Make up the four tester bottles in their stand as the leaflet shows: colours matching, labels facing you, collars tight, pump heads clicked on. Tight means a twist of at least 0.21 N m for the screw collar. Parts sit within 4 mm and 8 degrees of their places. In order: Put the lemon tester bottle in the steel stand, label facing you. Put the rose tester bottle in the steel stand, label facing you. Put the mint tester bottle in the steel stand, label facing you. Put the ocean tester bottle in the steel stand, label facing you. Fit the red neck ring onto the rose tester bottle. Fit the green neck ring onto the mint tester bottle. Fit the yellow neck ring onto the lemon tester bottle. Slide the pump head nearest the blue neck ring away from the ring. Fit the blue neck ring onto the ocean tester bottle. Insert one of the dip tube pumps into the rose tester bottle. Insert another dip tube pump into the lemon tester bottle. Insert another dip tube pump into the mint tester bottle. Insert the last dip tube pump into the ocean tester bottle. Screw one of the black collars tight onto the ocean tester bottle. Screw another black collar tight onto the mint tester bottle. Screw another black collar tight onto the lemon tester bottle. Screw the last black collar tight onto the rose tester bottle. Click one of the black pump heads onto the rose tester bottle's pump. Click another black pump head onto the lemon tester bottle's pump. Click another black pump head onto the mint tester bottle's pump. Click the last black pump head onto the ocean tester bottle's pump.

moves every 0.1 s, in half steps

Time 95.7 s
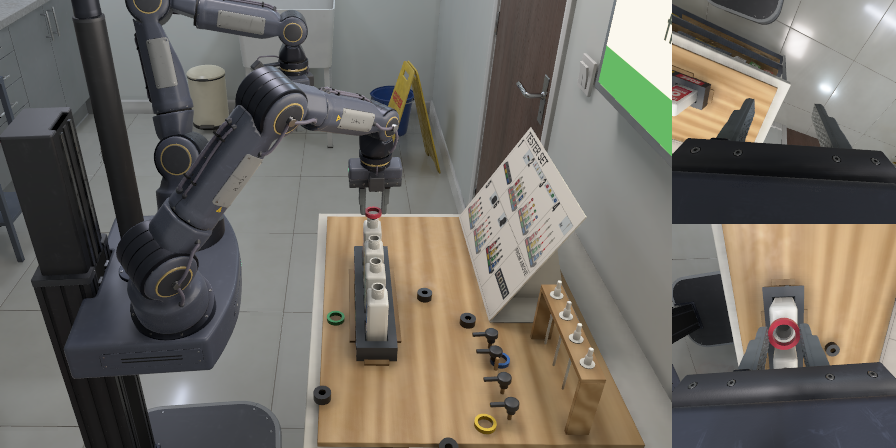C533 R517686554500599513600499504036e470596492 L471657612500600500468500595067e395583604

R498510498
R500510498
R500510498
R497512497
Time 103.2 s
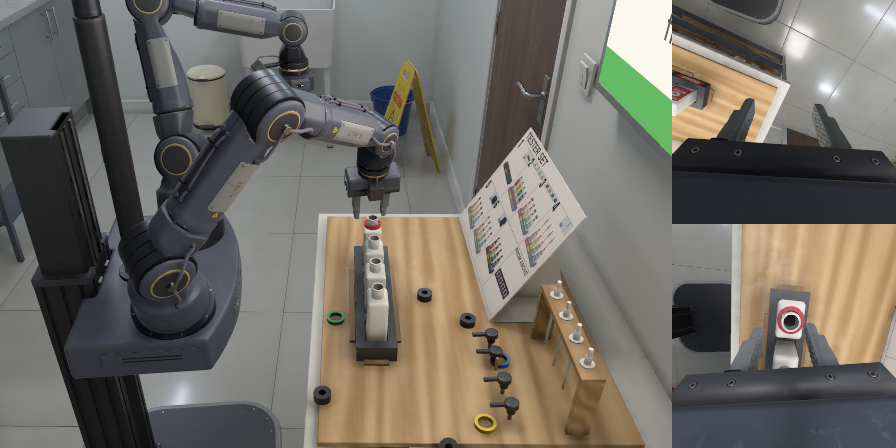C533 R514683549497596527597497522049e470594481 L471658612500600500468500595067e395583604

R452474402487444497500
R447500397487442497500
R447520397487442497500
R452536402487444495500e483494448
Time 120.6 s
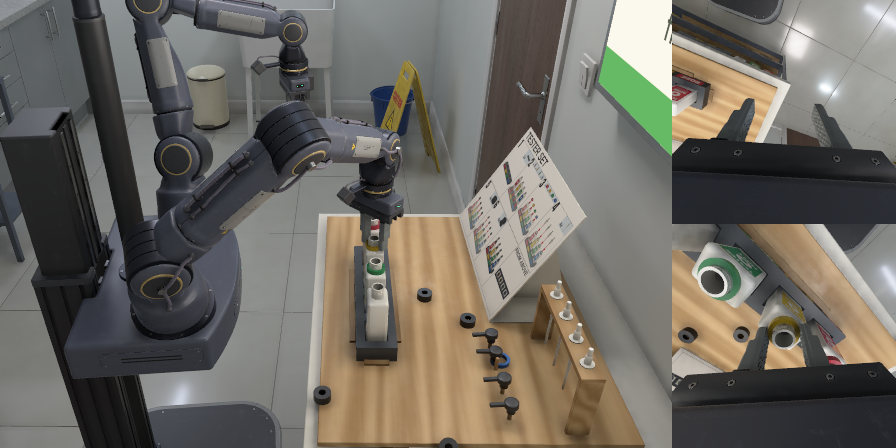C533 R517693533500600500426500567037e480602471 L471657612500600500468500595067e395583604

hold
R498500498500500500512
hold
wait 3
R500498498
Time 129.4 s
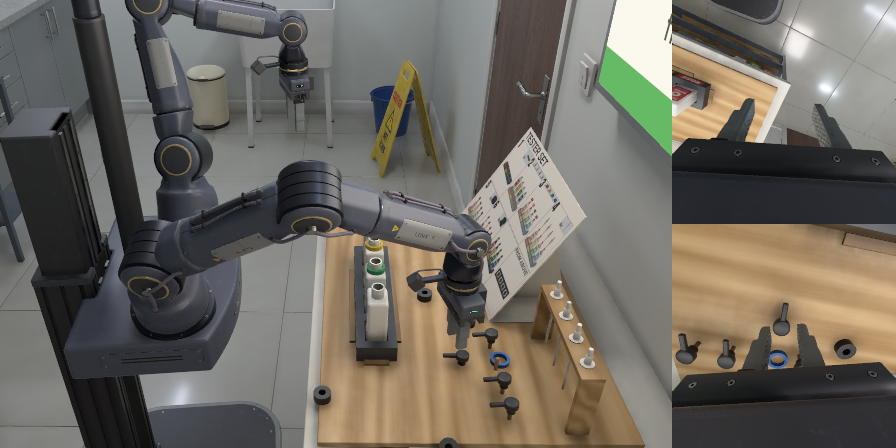C533 R556710478505600501470500595037e487617451 L471657612500600500468500595067e395583604

R564496501506438490500e524550487
R566510500506438490500e531562493
R564516502506436490500
R562518503508438490500
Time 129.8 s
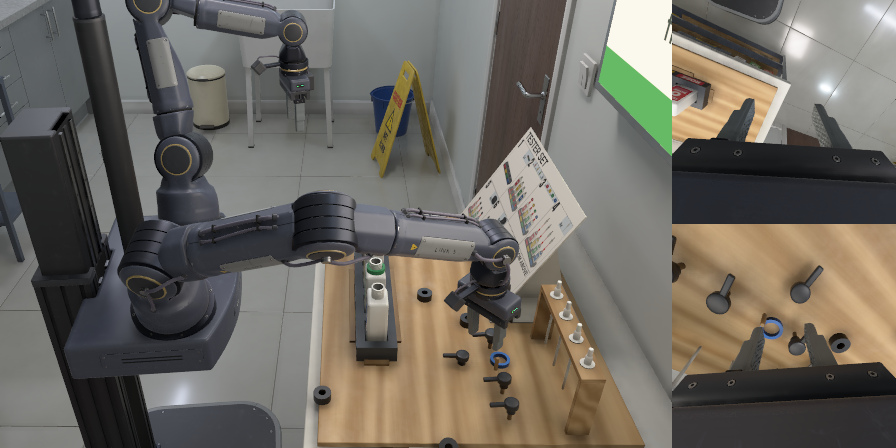C533 R570711478509599509430500572047e493629449 L471657612500600500468500595067e395583604

R546514502507454492500
R525508501503472495500
R511500502502488498500
R502498500
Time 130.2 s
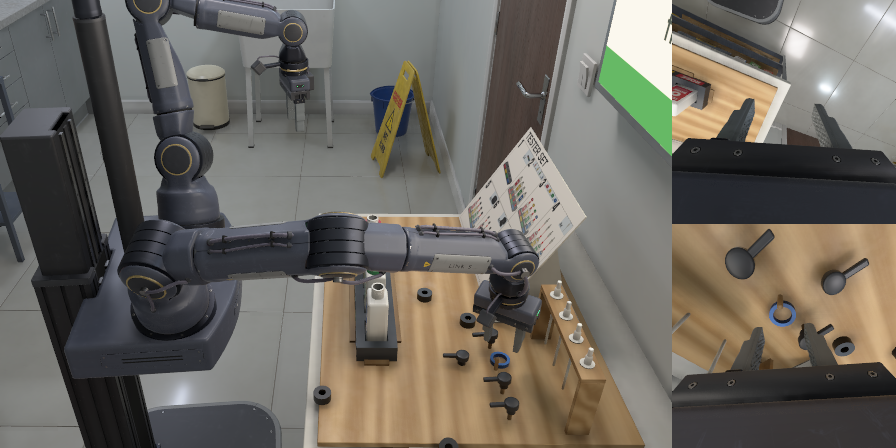C533 R577713478509599515415500553047e497638451 L471657612500600500468500595067e395583604

hold
hold
R498506498
R497516497
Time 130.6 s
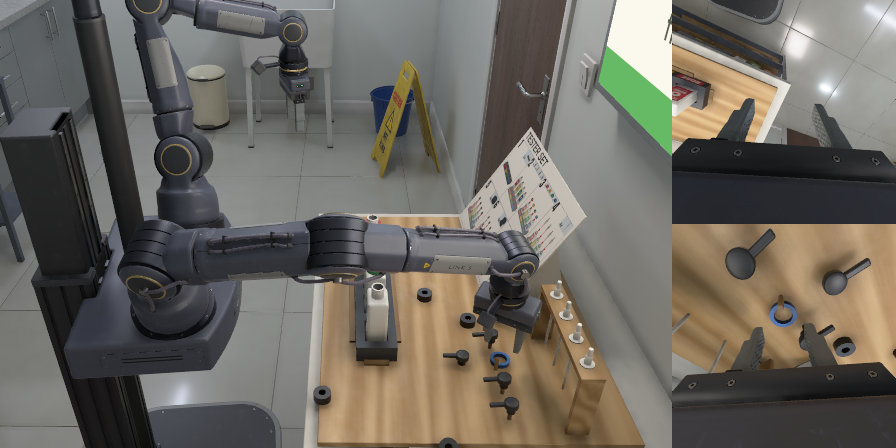C533 R577714478509598515415500553047e497638451 L471657612500600500468500595067e395583604

R497528497
R498534498
R498538500
R498536500500500500477
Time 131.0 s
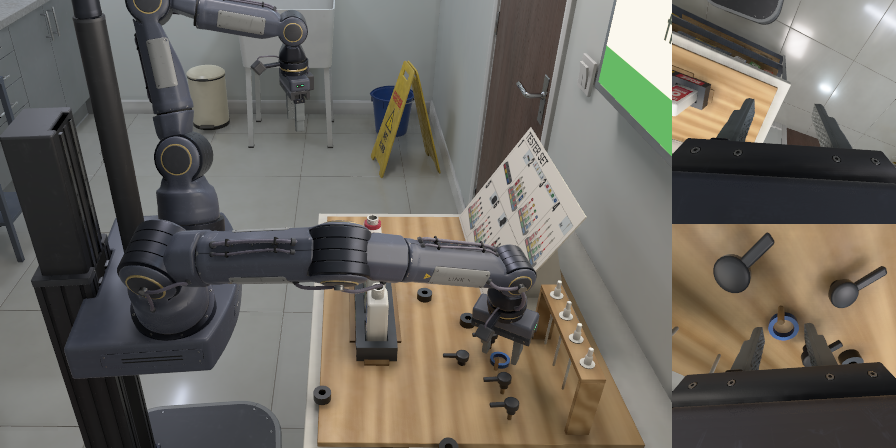C533 R577722478509599515415500553047e498641451 L471657612500600500468500595067e395583604

R498524500
R498510500
hold
R498498498
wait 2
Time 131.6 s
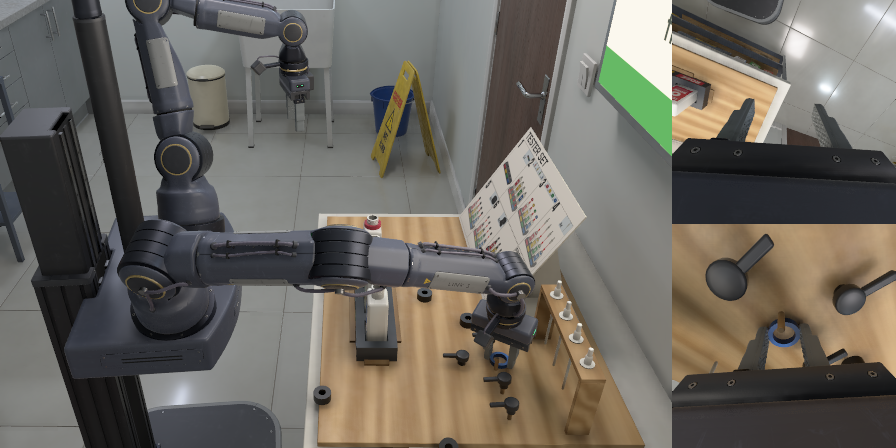C533 R577724478509598515416500554036e498643451 L471657612500600500468500595067e395583604

hold
R504496499
R508492498
R506482499
R502470498
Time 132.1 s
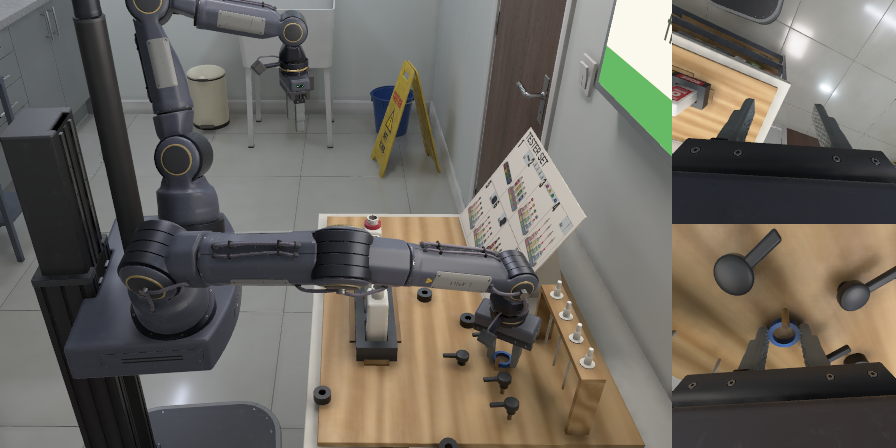C533 R578723478509599515415500553036e499644452 L471657612500600500468500595067e395583604

R500454498
R496442501
R490430502
R480422504
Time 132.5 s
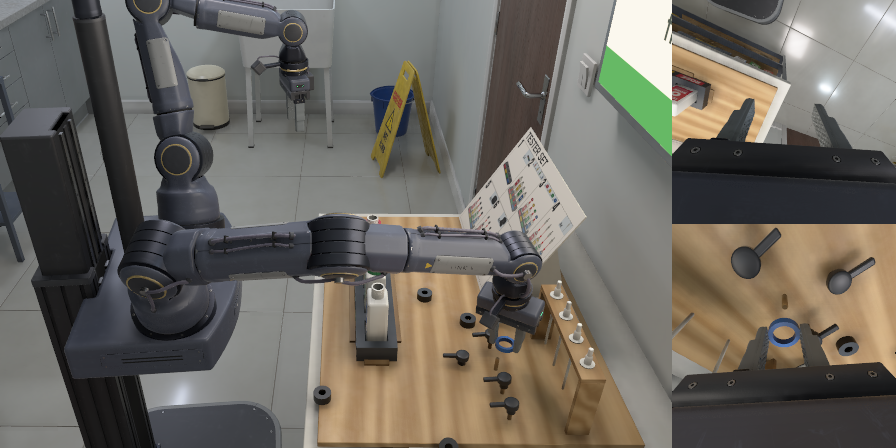C533 R578711478509598515416500554036e497637452 L471657612500600500468500595067e395583604

R461422508
R439424513
R421432515e447420462
R412444519e443426463
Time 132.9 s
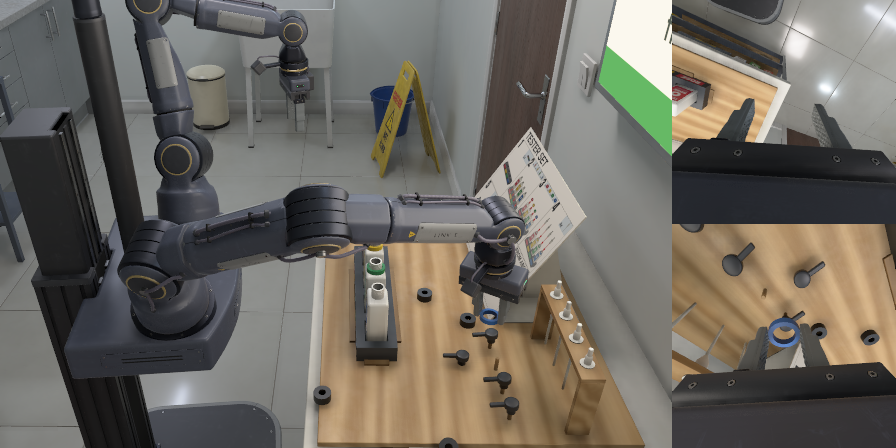C533 R567696480510598514416501554036e488621446 L471657612500600500468500595067e395583604

R404456521
R404464521
R400470520
R398472522
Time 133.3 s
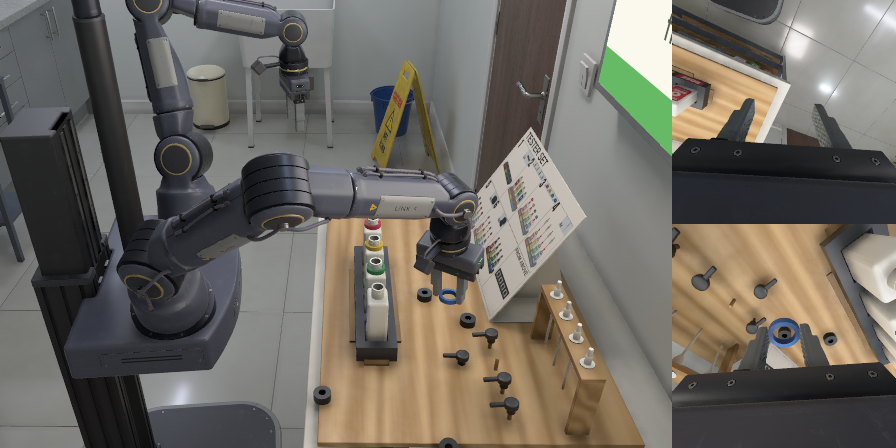C533 R547688484510598514416500554036e475606441 L471657612500600500468500595067e395582604

R398472522
R398474522
R400480522
R406488520
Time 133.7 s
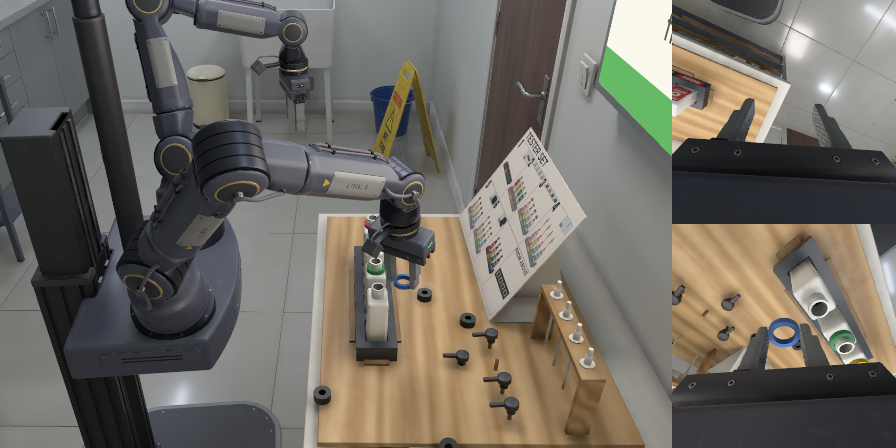C533 R525683489510598515416500554036e460595440 L471657612500600500468500595067e395582604

R434502514
R465514508
R484514503
hold
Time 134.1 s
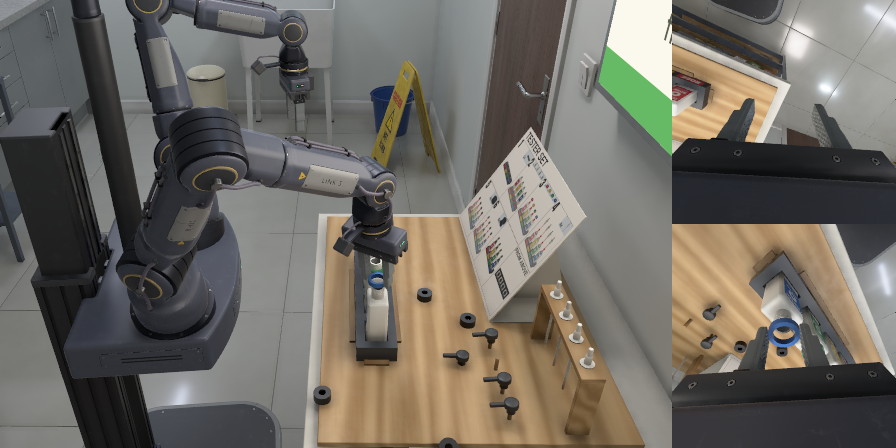C533 R516685491509598515416500554036e455592440 L471657612500600500468500595067e395582604

hold
hold
R500500498
R502504498
R502508498
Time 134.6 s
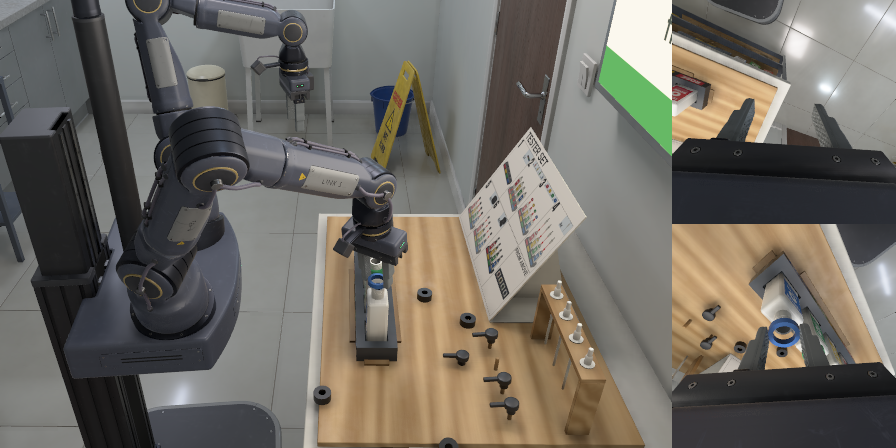C533 R516685491509598515416500554036e455592440 L471657612500600500468500595067e395582604

R500510498
R498512498
R498512500
R498510500
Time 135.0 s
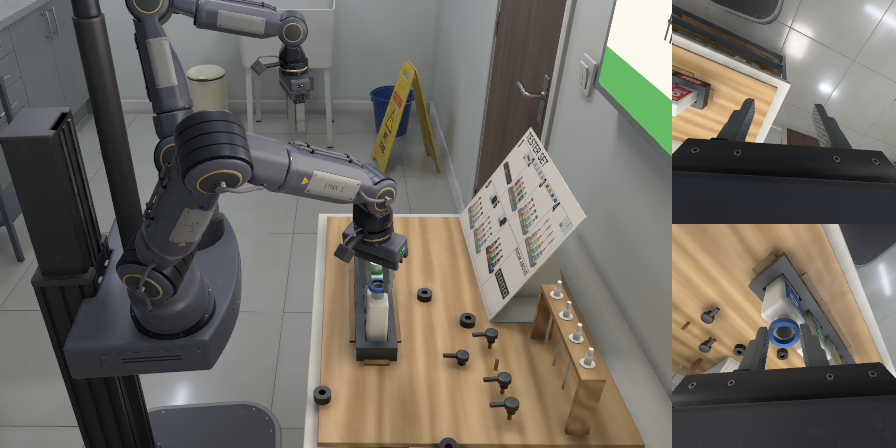C533 R517688490509598515416500553036e456593440 L471657612500600500468500595067e395582604

R498510500
R498510498
R498510498e507508494
R498510498
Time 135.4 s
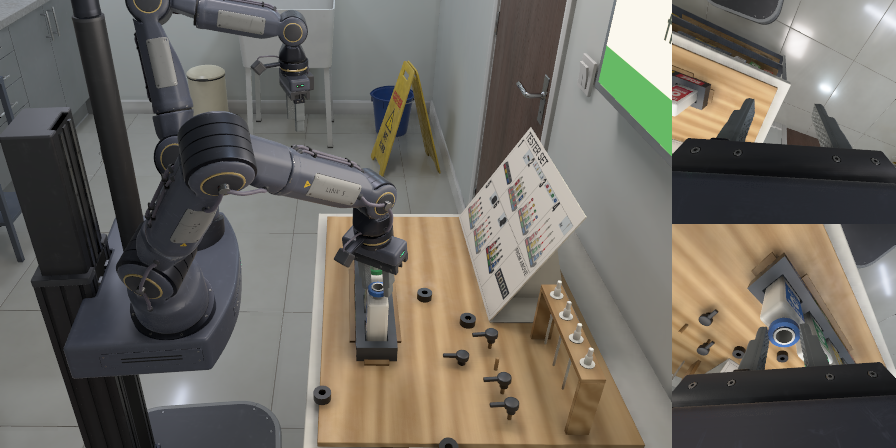C533 R516690490509598515416500554036e458594440 L471657612500600500468500595067e395582604

R498510500
R498510500
R498508500
hold
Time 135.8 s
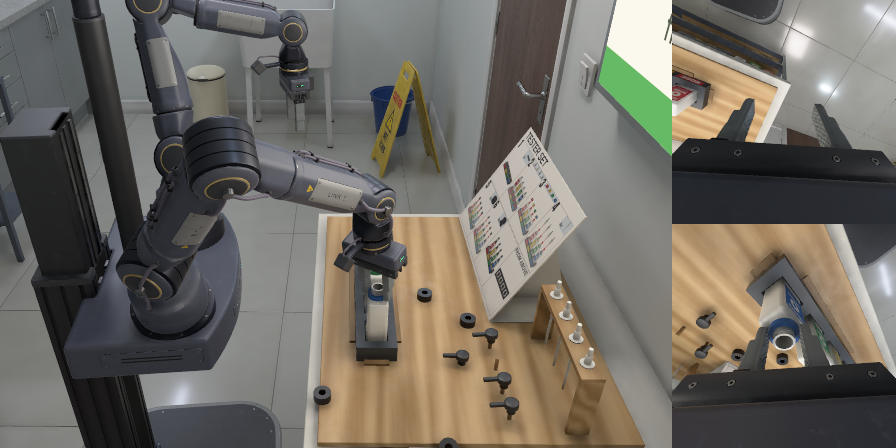C533 R516693491509598515416500553036e459595439 L471657612500600500468500595067e395583604

hold
hold
R498498498500500500513
hold
hold
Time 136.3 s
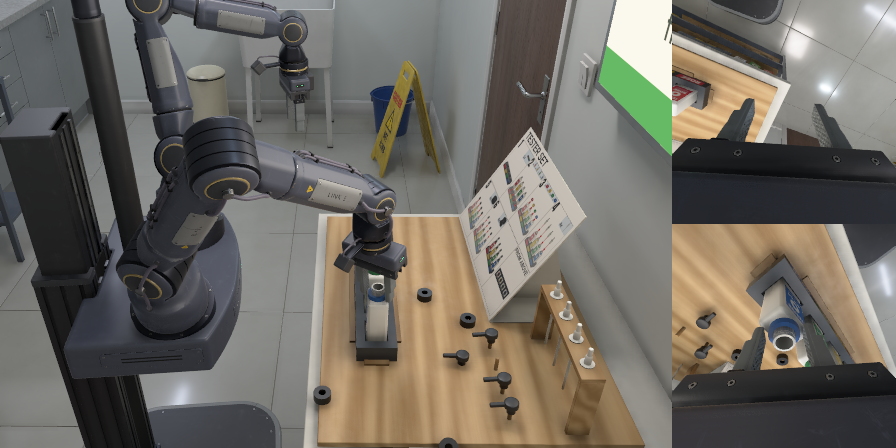C533 R516693490509598515416500553049e459595439 L471657612500600500468500595067e395583604

R498500500
hold
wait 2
R502476500502502498500
R510452500505506497500
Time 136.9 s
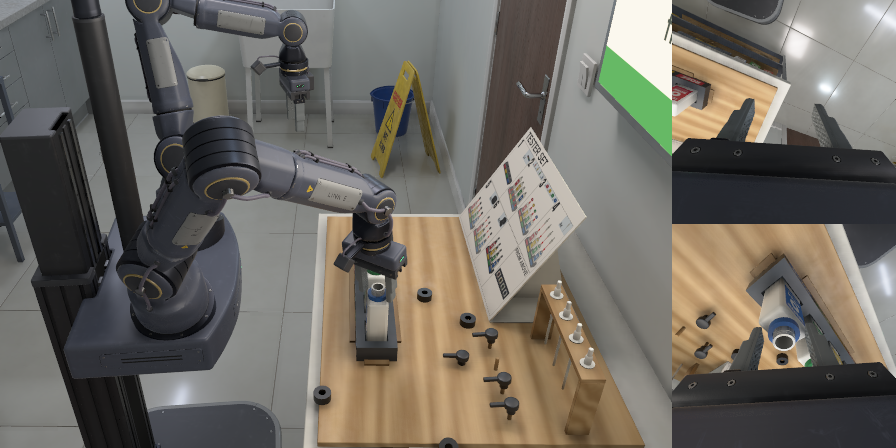C533 R517691491510598515416500554049e458594439 L471657612500600500468500595067e395583604

R539438500509514494500
R569440499514520489477
R592452499515522486500
R602468498515522486500
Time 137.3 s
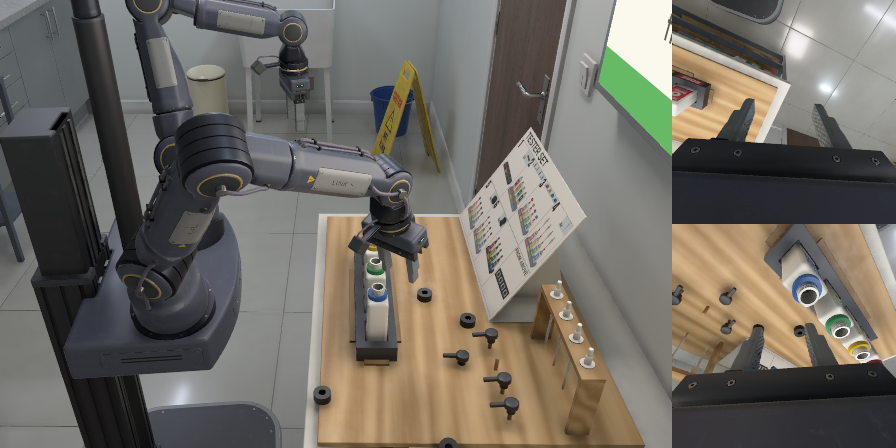C533 R530679490519596522423500564041e457594439 L471657612500600500468500595067e395583604

R604482500514522487500
R604488498513522485500
R606492498513522485500
R610494497513522483500e552540505
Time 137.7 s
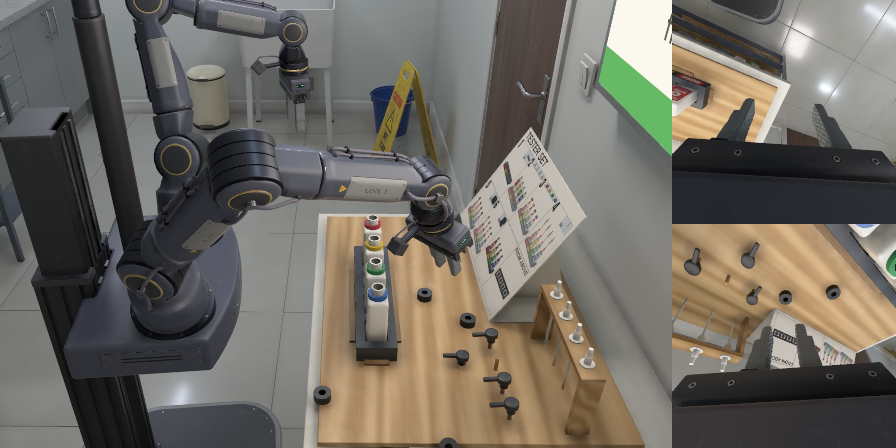C533 R552677490531591527434500576026e467600440 L471657612500600500468500595067e395583604

R608496497513522483500
R607496495513522483500
R610494497510522481500
R605496496508522482500
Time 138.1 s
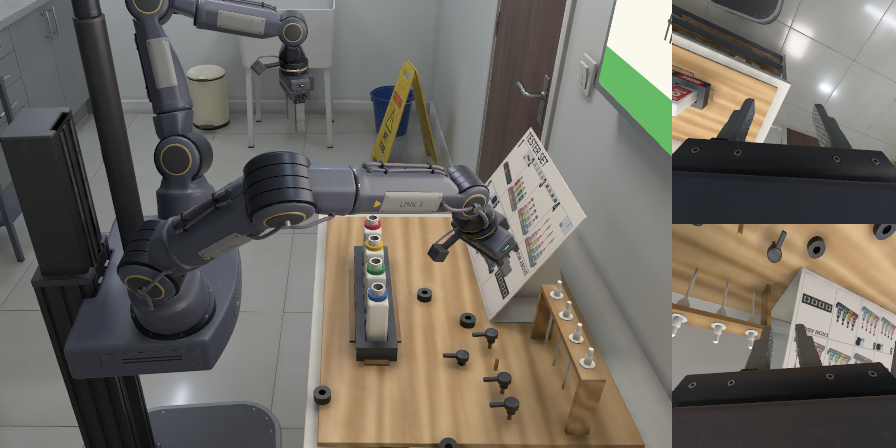C533 R576676490545584529447499585026e478609443 L471657612500600500468500595067e395583604

R605496496508522480500
R603500494508522480500
R591510497506520482500
R571522497507518484500
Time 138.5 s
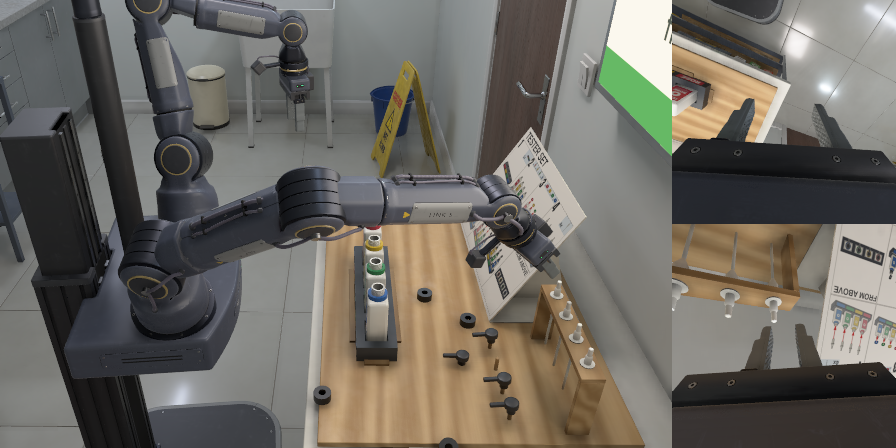C533 R597677489560576525461500592026e488619451 L471657612500600500468500595067e395583604

R538524498
R512518499
R500510500
hold
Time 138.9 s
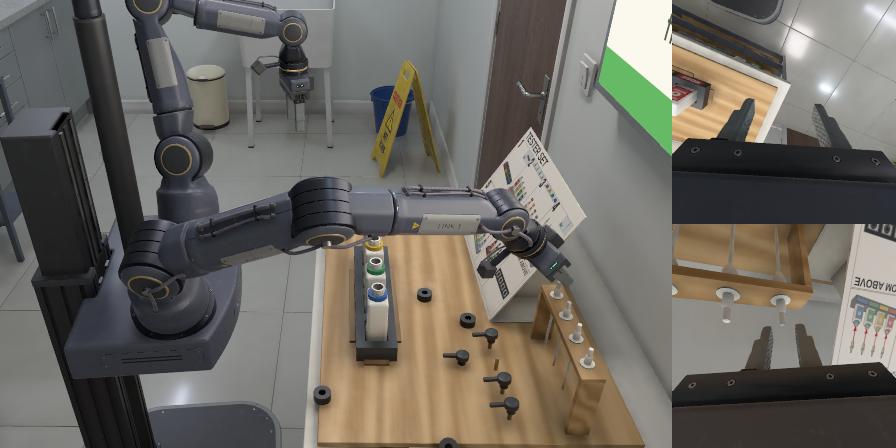C533 R603681489564573524465500594026e491623453 L471657612500600500468500595067e395583604

hold
hold
R498506498
R497516497
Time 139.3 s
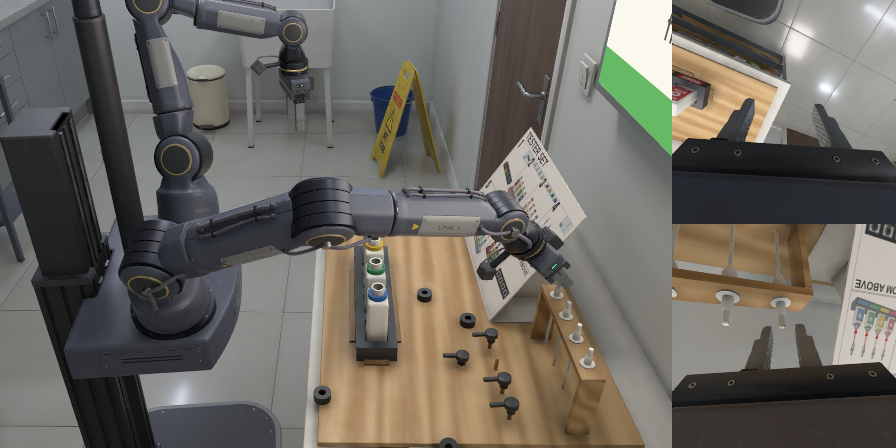C533 R603683489564573524465500594026e492623452 L471657612500600500468500595067e395583604

R497530497
R498536498500500500474
R498526500
hold
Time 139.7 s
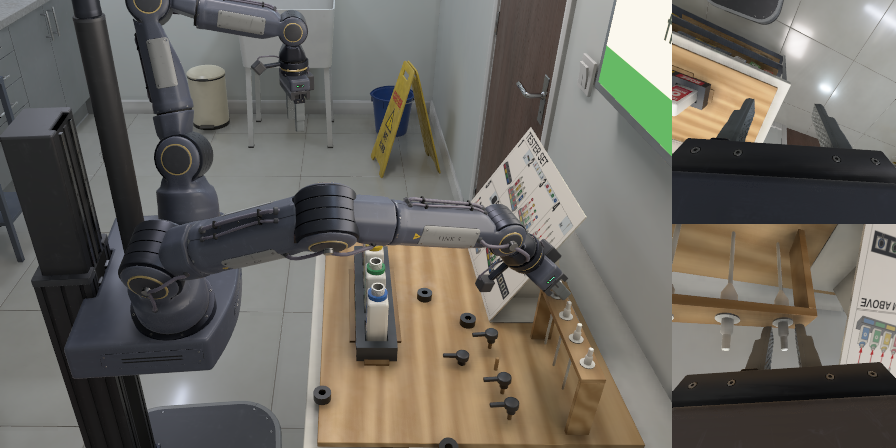C533 R603689488564573524465500594018e493626452 L471657612500600500468500595067e395583604

R498500498
R498498498
hold
hold
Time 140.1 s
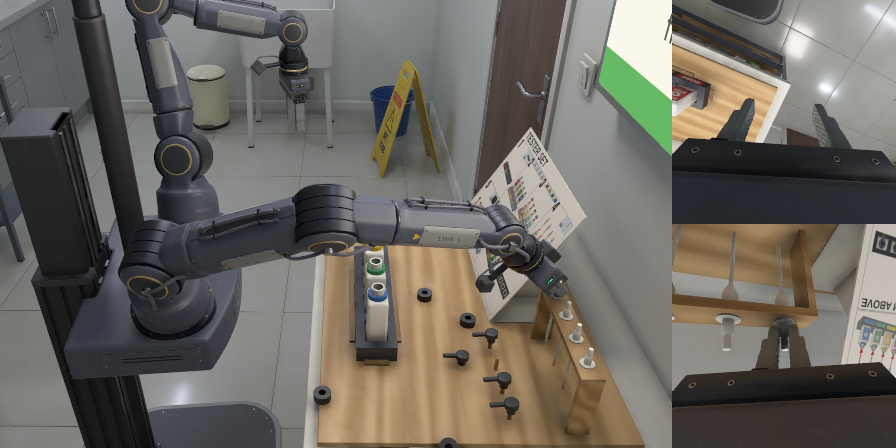C533 R603689488564573524465500594011e493626452 L471657612500600500468500595067e395583604

hold
R498478500
R498456500
R498432500
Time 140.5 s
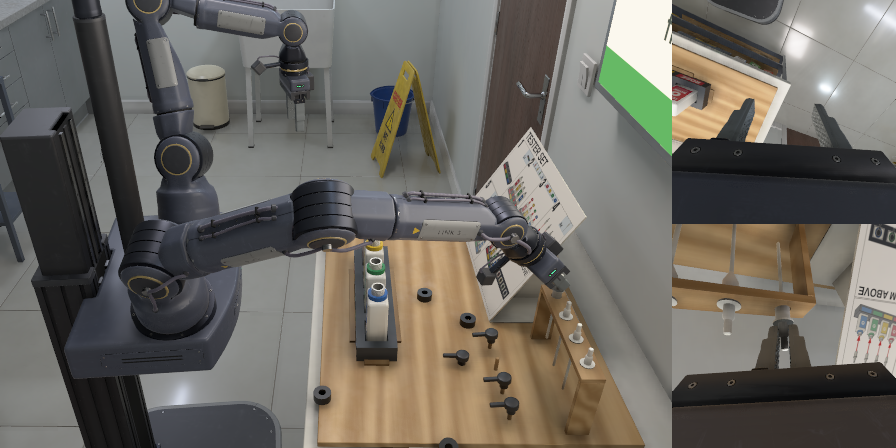C533 R603683488564573524465500594011e492624452 L471657612500600500468500595067e395583604

R496418501
R498410500
R498410500e493484508
R498412498
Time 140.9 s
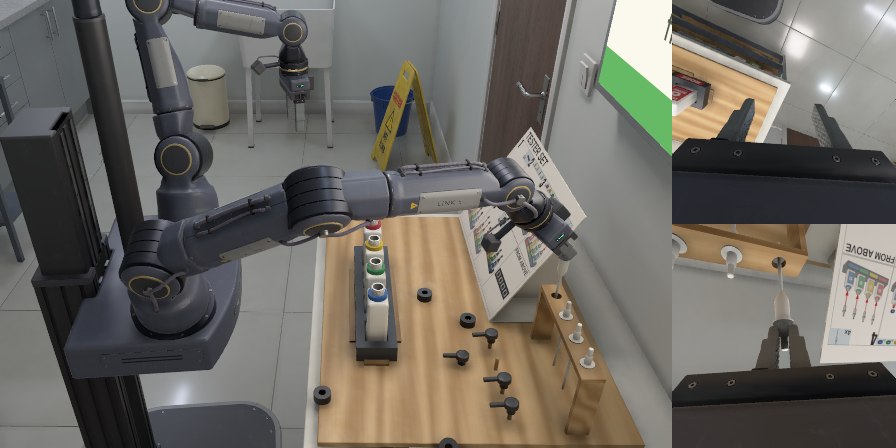C533 R603665488564573524465500594011e490619454 L471657612500600500468500595067e395583604

R494414501500498500500
R470428523500488500500
R444448545500476498500
R425472561500468500500
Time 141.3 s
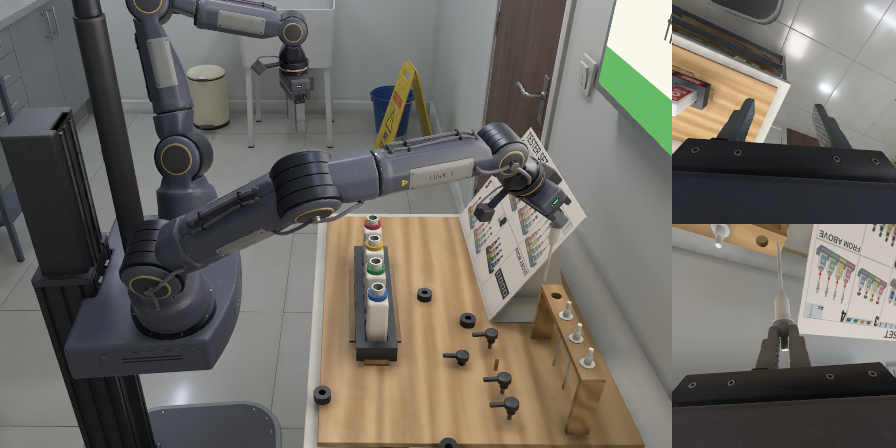C533 R595651494561573531454501589011e486613453 L471657612500600500468500595067e395582604

R414488568500464500500
R409498573500462500500
R409500573500462500500
R409500571500462502500
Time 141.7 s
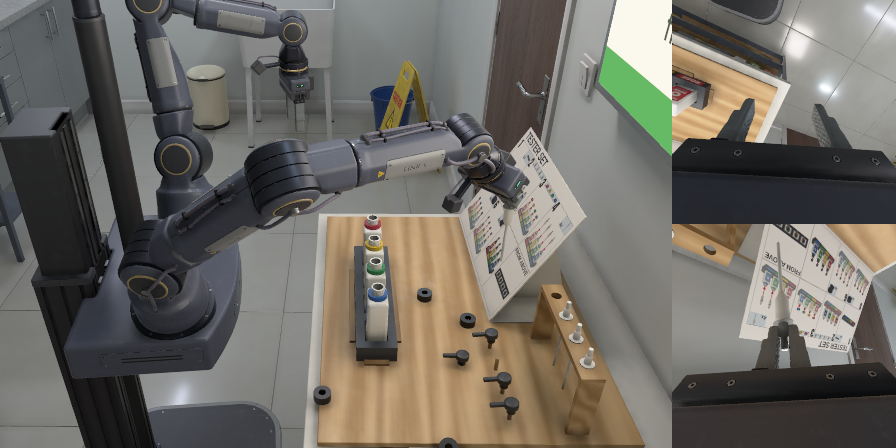C533 R577651510551573546432501574011e478606447 L471657612500600500468500595067e395582604

R409498571500464502500
R409500571502464502500
R409500571502462500500e490500484
R407500571500462500500e493502487
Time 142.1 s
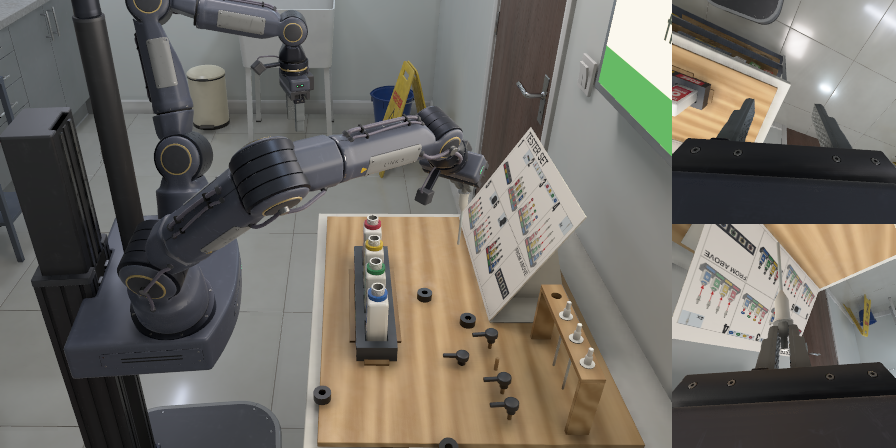C533 R558651524537573558415501553011e474604444 L471657612500600500468500595067e395582604

R409498569500464502500
R409498569500464502500
R409500569500462500500
R406500567500462500500
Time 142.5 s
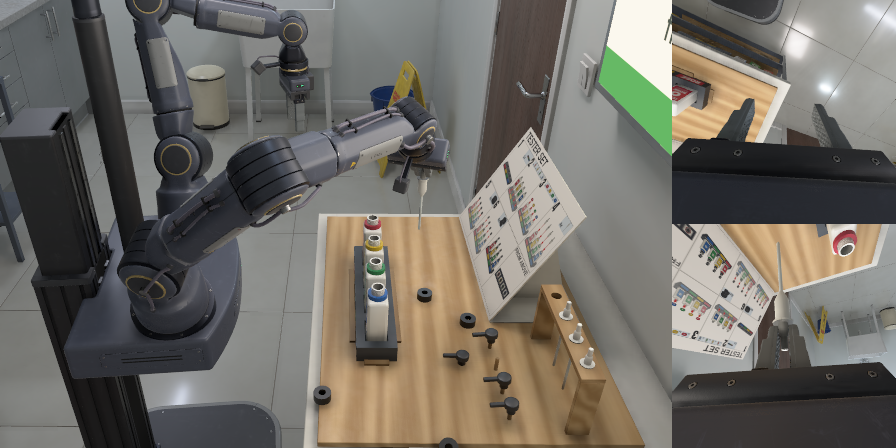C533 R539651539520573565404500529011e473603444 L471657612500600500468500595067e395583604

R406500567500464500500
R408498567500464500500
R412498564500464500500
R434502547500474502500
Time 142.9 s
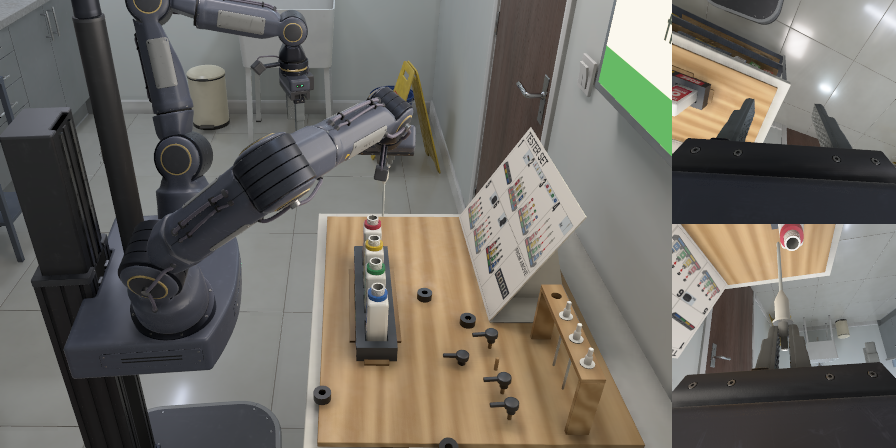C533 R520651553503573568400500504011e475604447 L471657612500600500468500595067e395583604

R459504527500484502500
R480502511
R492500502
hold
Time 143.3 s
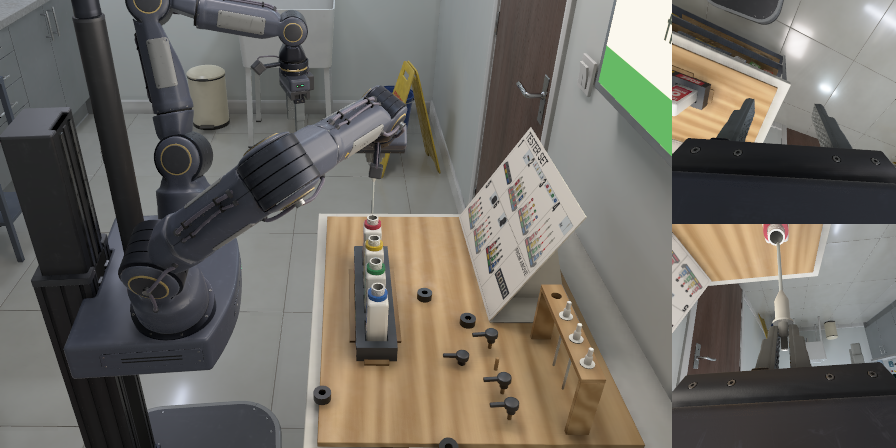C533 R517652555499573568400500499011e476604448 L471657612500600500468500595067e395583604

hold
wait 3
R499498496
hold
hold
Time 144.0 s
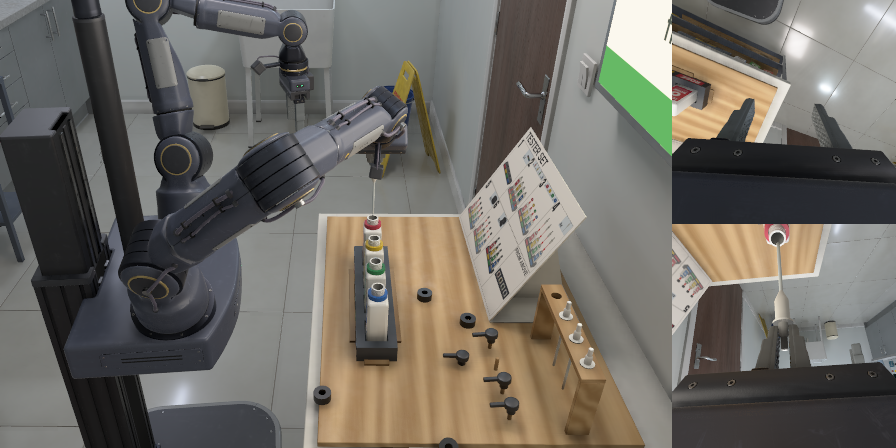C533 R517652555499573568400500500011e476604448 L471657612500600500468500595067e395583604

hold
R498504500
R498512500
R498532498
R498552498
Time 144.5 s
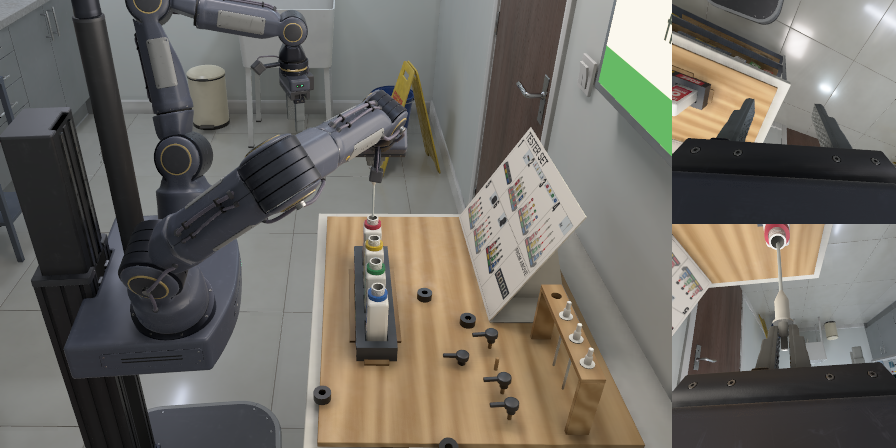C533 R517655555499573568400500499011e477605448 L471657612500600500468500595067e395583604

R498564498
R498566498
R498564498
R498560498
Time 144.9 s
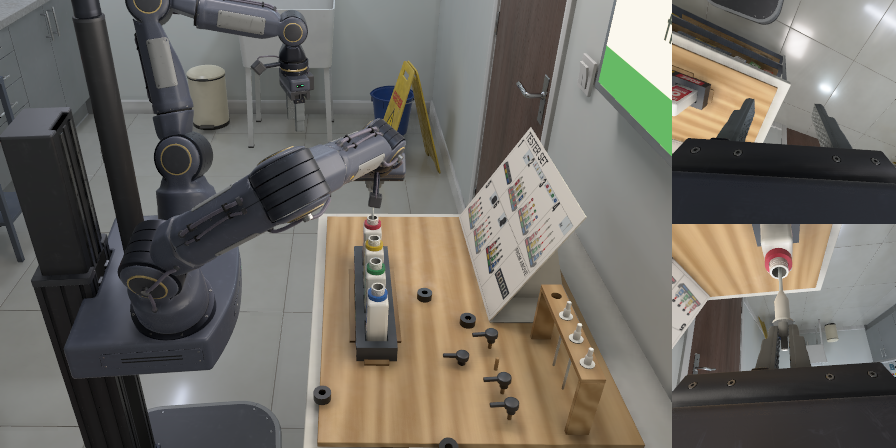C533 R517669555499573568400500499011e481610447 L471657612500600500468500595067e395583604

R498546498
R498534498e513518495
R498524498
R498524498
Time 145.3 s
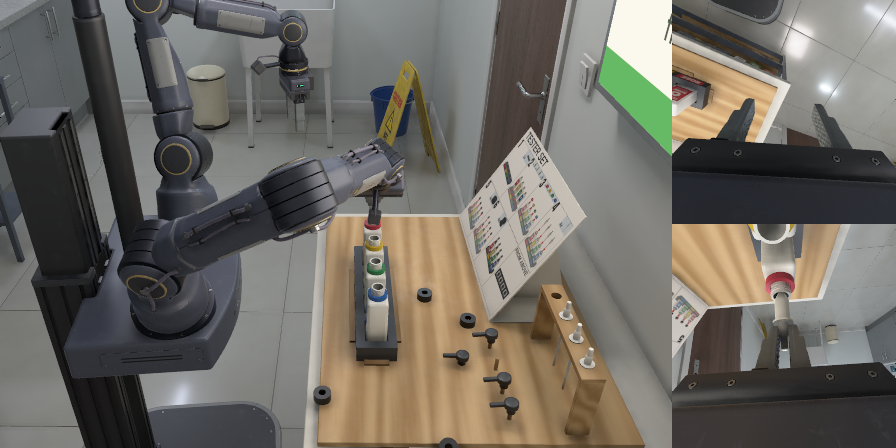C533 R517677555499573568400500499011e484613447 L471657612500600500468500595067e395582604

R498522498
R498522498
R498524498
R500522498
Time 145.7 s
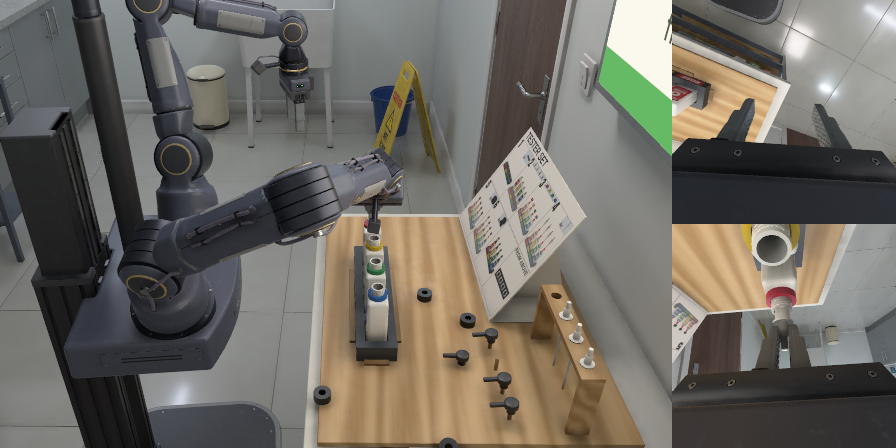C533 R517683555499573568400500499011e485615447 L471657612500600500468500595067e395582604

R500516498
R498510498
R498504498
hold
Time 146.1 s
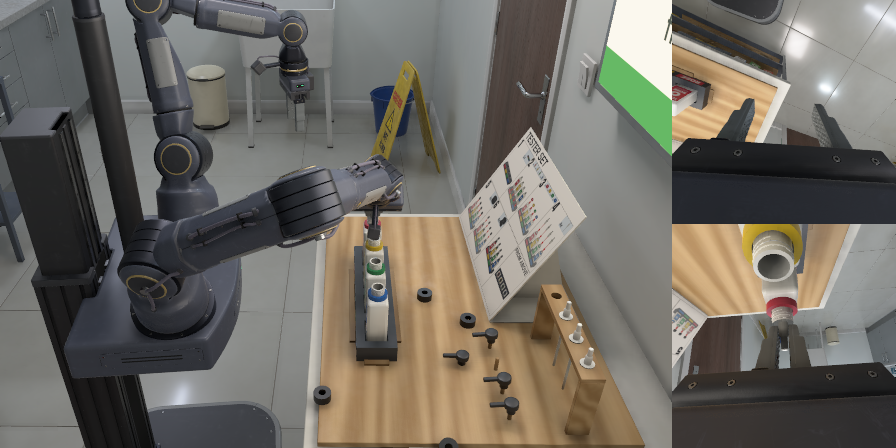C533 R517685555499573568400500500011e486616448 L471657612500600500468500595067e395582604

hold
R498498500500500500512
hold
hold
hold
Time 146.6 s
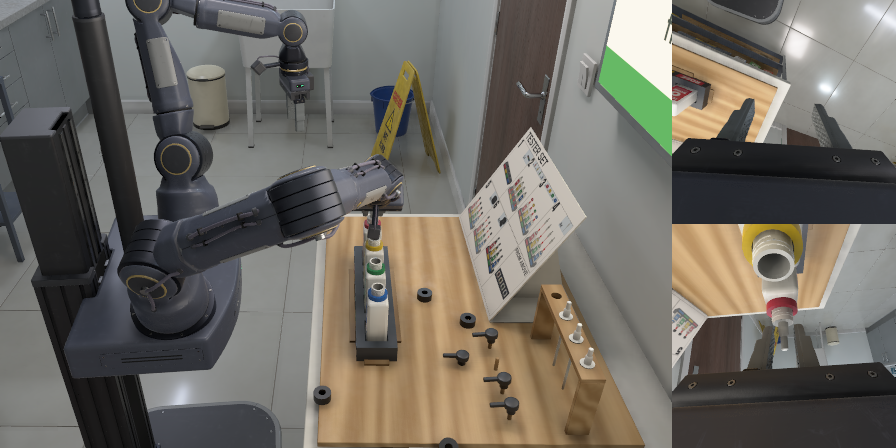C533 R517685555499573568400499500023e486616448 L471657612500600500468500595067e395582604

hold
hold
R499474496500502500500
R506452490500506500500
R534452466500516498500
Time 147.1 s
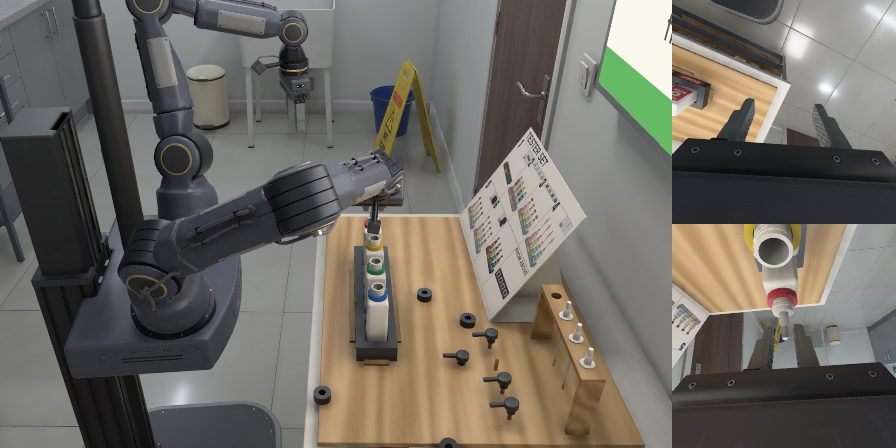C533 R517681554501573568400499501023e484614447 L471657612500600500468500595067e395582604

R565468439500526498503
R582484423502532500500
R581492421502534500500
R583496421500534500500
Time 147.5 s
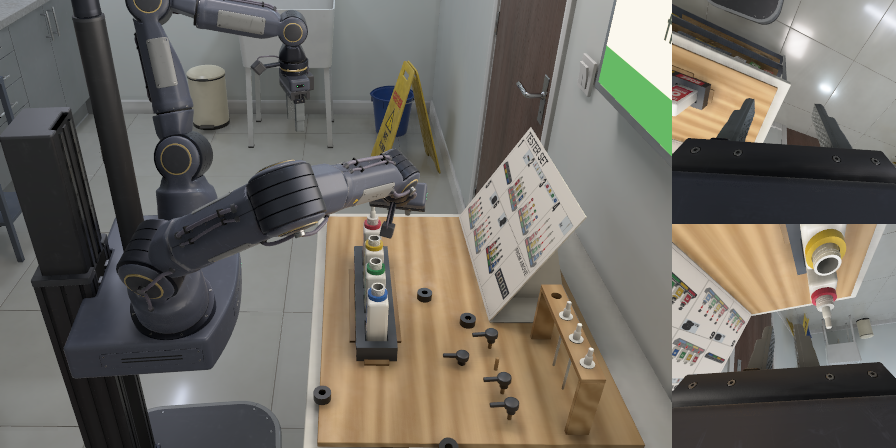C533 R533676540516573567403500523025e479611441 L471657612500600500468500595067e395582604

R581496421500534500500
R583498421500534500500
R583498421500534500500
R582496423500534500500
